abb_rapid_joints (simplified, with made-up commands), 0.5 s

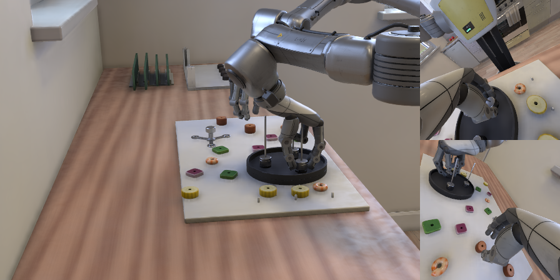R joints 82 85 -88 117 93 -37 4, 623 -309 66, 1 0 -100, 70 71 0, 35, tips 14 25 134, 26 76 135, 7 76 135, -11 43 71. L joints 88 31 -74 83 129 -92 -96, 563 -1 44, 1 0 -100, 97 25 1, 21, tips 15 -31 134, 26 -67 136, 7 -69 136, -11 -46 60. Torso joints 623. Base. Camera 825 1085 473, -7 -94 -32, -100 8 -3
T_ROB_R: MoveAbsJ [82.0,84.6,-87.7,117.0,93.1,-36.7,4.4], v10, fine, tool0;
T_ROB_R: g_MoveTo 34.8;
T_ROB_R: Set_thumb [14.4,25.0,134.0];
T_ROB_R: Set_index [25.5,75.8,135.4];
T_ROB_R: Set_middle [6.7,76.1,135.4];
T_ROB_R: Set_ring [-10.6,43.5,71.2];
T_ROB_L: MoveAbsJ [88.2,30.6,-74.4,82.9,128.6,-92.5,-95.8], v10, fine, tool0;
T_ROB_L: g_MoveTo 20.5;
T_ROB_L: Set_thumb [15.4,-31.2,134.3];
T_ROB_L: Set_index [25.8,-67.1,135.8];
T_ROB_L: Set_middle [6.5,-68.7,135.7];
T_ROB_L: Set_ring [-10.6,-46.2,59.9];
Set_torso [623.2];
Set_base [0.0,0.0,0.0];

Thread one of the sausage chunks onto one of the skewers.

T_ROB_R: MoveAbsJ [82.0,84.6,-87.7,116.9,93.4,-36.7,4.1], v10, fine, tool0;
T_ROB_R: g_MoveTo 35.0;
T_ROB_R: Set_index [25.6,75.3,135.5];
T_ROB_R: Set_middle [7.4,76.3,135.2];
T_ROB_R: Set_ring [-10.6,43.5,71.3];
T_ROB_L: MoveAbsJ [89.8,46.7,-83.1,105.5,119.7,-50.0,-42.6], v200, fine, tool0;
T_ROB_L: g_MoveTo 28.2;
T_ROB_L: Set_thumb [14.8,-28.8,134.4];
T_ROB_L: Set_index [25.6,-73.1,135.8];
T_ROB_L: Set_middle [6.5,-73.1,135.6];
T_ROB_L: Set_ring [-10.6,-44.1,70.2];
